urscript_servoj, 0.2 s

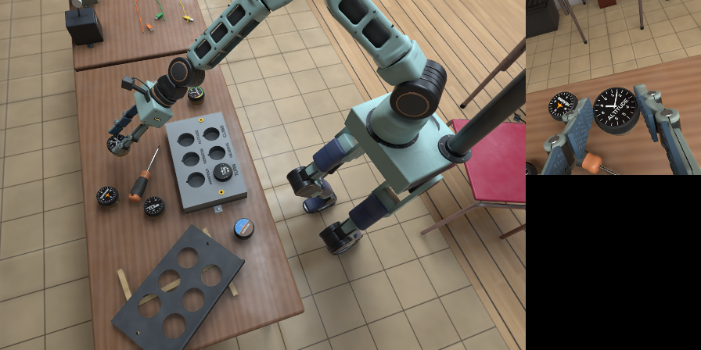R joints 55 54 37 89 26 -2 116, 727 -303 131, 78 -8 -63, -11 -99 0, 52. Torso joints 283. Base. Camera 630 289 874, -25 -39 -89, -89 45 6
servoj([0.9555, 0.9390, 0.6413, 1.5502, 0.4624, -0.0282, 2.0312])
rq_move(158)
set_torso([0.283])
set_base([0.000, 0.000, 0.0000])

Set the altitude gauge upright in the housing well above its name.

servoj([0.9836, 0.8363, 0.6588, 1.7673, 0.5468, -0.2345, 2.0972])
rq_move(176)
